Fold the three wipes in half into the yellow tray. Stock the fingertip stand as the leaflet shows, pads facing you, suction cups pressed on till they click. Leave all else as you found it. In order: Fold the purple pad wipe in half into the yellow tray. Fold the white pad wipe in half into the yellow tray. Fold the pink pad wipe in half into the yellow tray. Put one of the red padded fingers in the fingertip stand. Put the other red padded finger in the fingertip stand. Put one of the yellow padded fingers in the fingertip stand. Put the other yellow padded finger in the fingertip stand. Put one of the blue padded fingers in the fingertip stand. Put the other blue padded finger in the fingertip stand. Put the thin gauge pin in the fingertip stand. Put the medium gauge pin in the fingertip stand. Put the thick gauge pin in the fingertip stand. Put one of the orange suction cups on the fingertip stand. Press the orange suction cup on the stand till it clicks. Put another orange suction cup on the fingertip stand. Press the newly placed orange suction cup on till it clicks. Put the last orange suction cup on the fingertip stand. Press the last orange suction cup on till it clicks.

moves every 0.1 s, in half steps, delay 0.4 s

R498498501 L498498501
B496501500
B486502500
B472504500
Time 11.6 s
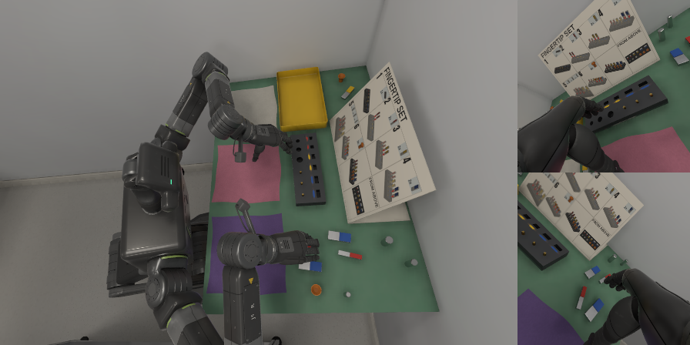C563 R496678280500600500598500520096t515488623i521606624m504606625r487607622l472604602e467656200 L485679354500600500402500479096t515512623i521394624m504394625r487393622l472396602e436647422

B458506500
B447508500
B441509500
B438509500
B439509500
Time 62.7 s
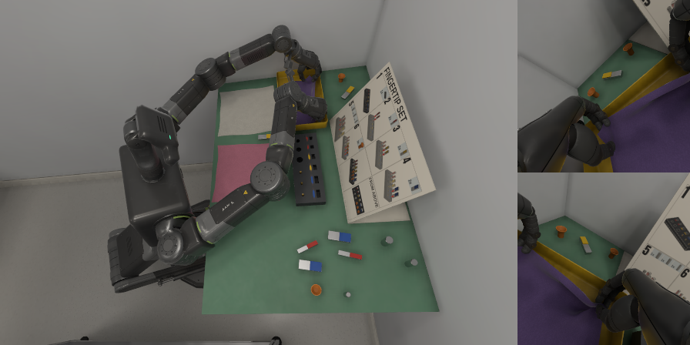C563 R525705411498598520600501506000t516542622i523556624m506556624r490542556l478542551e484663322 L524702459498600507400498501025t515473624i524433625m506433625r490460566l479461560e426671446

L498486497i499501500
L498490497501500502500
hold
L498496497
hold
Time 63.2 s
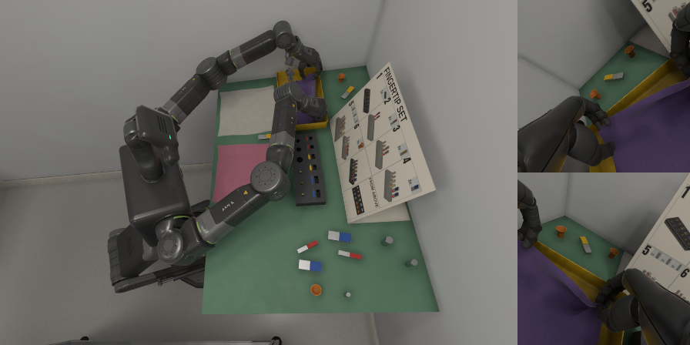C563 R525705411498598520600501506000t516542622i523556624m506556624r490542556l478542551e484663322 L524698458496600507400496501025t515473624i524433625m506433625r490460566l479461560e428669444

hold
R495486496 L493488497
R492476495 L490480494499500498500
R490464494500502500500 L485472495e487486505
R490460494 L482468497501500497500
R487454494 L479464496501500497500
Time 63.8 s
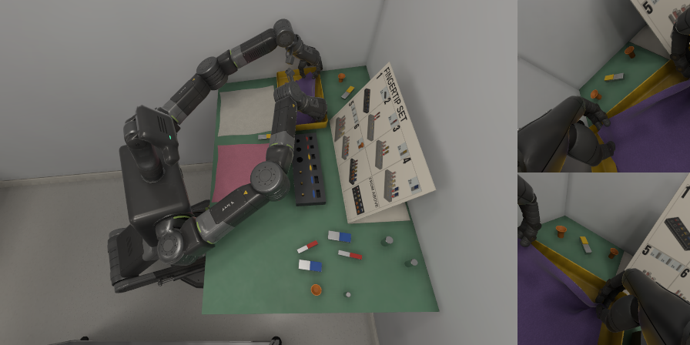C563 R525705411498598520600501506000t516542622i523556624m506556624r490542556l478542551e484663322 L524697459495600507400495501025t515473624i524433625m506433625r490460566l479461560e429668443

R487450494502500499500 L478462494500500496500
R485450495 L478460494
R485448495 L479458496
R483450494 L478460494499502498500
R481450495 L476460495
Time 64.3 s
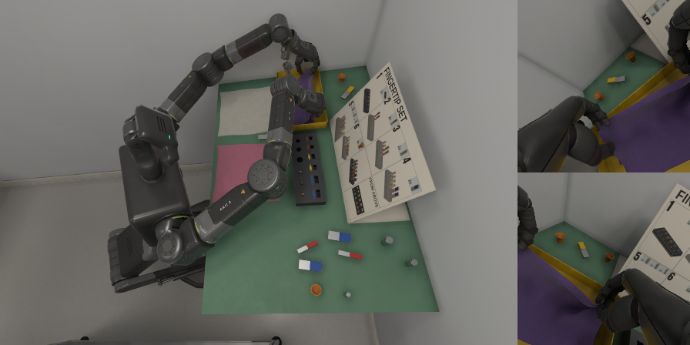C563 R523696411498598520600501505000t516542622i523556624m506556624r490542556l478542551e483659322 L521691458497600507400497502025t515473624i524433625m506433625r490460566l479461560e425665446

R476452495 L475460497500500500500
R475452497499500503500 L473460498
R472454496 L472460496501500502500
R472456496499500503500 L472460496499500503500
R470456497500498504500e484474508 L472460496500500504500e498490497
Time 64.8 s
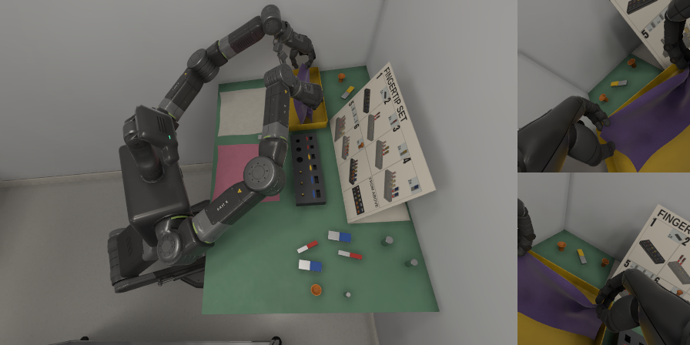C563 R519684410498598521600501505000t516542622i523556624m506556624r490542556l478542551e481653321 L516682458499600507400499502025t515473624i523433625m506433625r490460566l479461560e421662448

R472456496 L470462497e493478500
R470458497500500504500 L467464496500500504500
R466462497500500504500 L464466498500500504500
R460468499500498507500e482480506 L460470496500500507500
R457472498500498507500e481474500 L459476497501500509500
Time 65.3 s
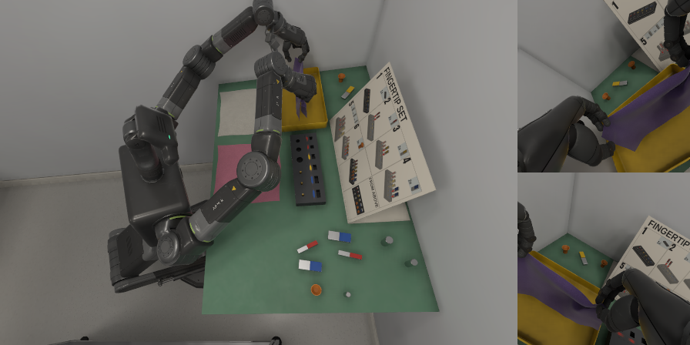C563 R513674410495598520600504505000t516542622i523556624m506556624r490542556l478542551e478648322 L510673457497600507400497502025t515473624i523434625m506433625r490460566l479461560e418659450

R453480495499498510500 L454482497502498511500
R451486496500498512500 L451486496500498512500
R451494496500496512500e493490500 L450492497500498512500
R451498496500496512500e491484496 L451496496500500512500
R453504495500498512500e495488499 L454506497501500513500
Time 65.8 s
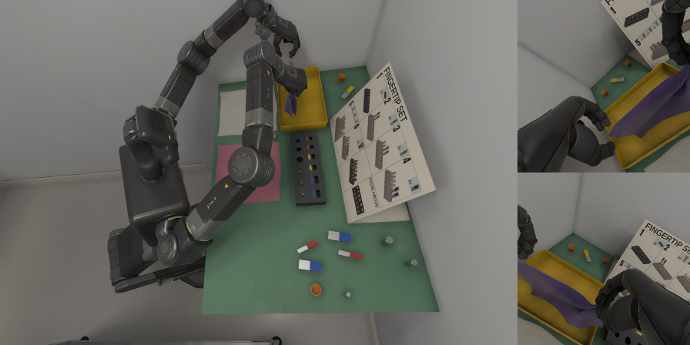C563 R504666410491597520599508506000t516542622i523556624m506556624r490542556l478542551e474641323 L501666457492599507400492502025t515473624i523434625m506433625r490460566l479461560e414655451

R459514497500498512500e502502496 L459516497501500513500
R470530497499498510500 L470530497500500512500
R485542498501498509500 L484542496
R496548498 L496546498500500504500
R505546497500500504500 L505546497
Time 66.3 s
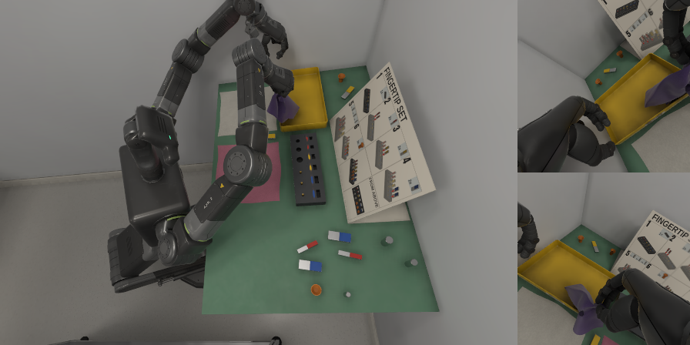C563 R492666410481596520598518508000t516542622i523555624m506556624r490542556l478542551e472637321 L489666457482598507402482501025t515473624i523434625m506433625r490460566l479461560e408654454

R514544496 L514542496e504512502
R523540496500500500500 L521540497e509512499
R531534498500500496500 L528532497
R537530496 L533530497499500498500
R543522498501502495500 L538522498500500496500
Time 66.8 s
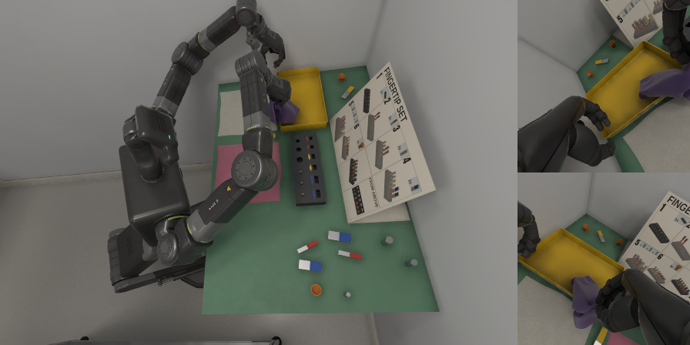C563 R490677410476595519597523509000t516542622i523555624m506556624r490542556l478542551e476642320 L487677457477597507403477501025t515473624i523434625m506433625r490460566l479461560e405659457

R542520496501502495500 L538520498
R542520496500502493500 L538520498501500495500
R542520496500502493500 L538522498500500493500
R541522499502502492500 L537524499500500493500
R540526497502502492500 L536524497500500493500
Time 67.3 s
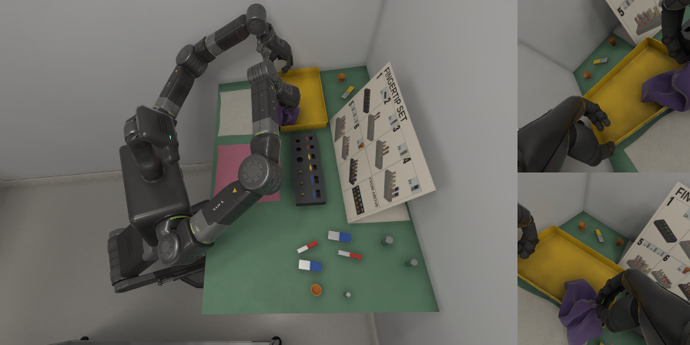C563 R499685410478596519597520509000t516542622i523555624m506556624r490542556l478542551e479647319 L494685457478597507402478501025t515473624i523434625m506433625r490460566l479461560e409662456

R538526498500502493500 L533526497500500493500
R537526496500502493500 L533526497499500491500
R531526498500500493500 L530526499499500491500
R528526497501502490500 L527526498499502491500
R526524496 L523524496502502492500
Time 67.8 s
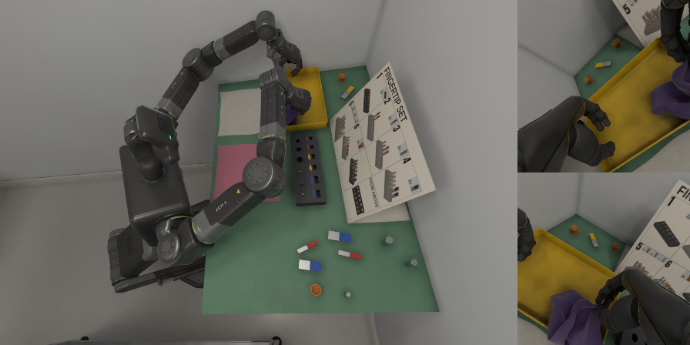C563 R509691410484597520599515507000t516542622i523555624m506556624r490542556l478542551e481651319 L504691457483598507401483501025t515473624i523434625m506433625r490460566l479461560e415664453

R521524497500502493500 L519522496502500492500
R517522497500500493500 L514520496500500493500
R511520498500500493500 L511520498500500493500
R508518498e505524504 L508516498500500493500
R508516498501502497500e505526504 L505514497500500493500
